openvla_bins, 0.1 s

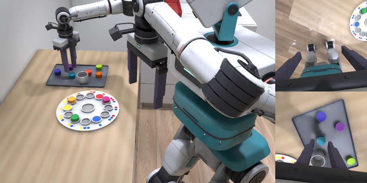R -323 -117 1371, -1 80 59, 50 -51 70, 42. L 20 -1 824, -2 80 60, -50 -52 69, 128. Base. Camera 790, 2 -80 -59

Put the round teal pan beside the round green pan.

128 134 133 128 128 128 85 128 128 128 128 128 128 255 128 128 128
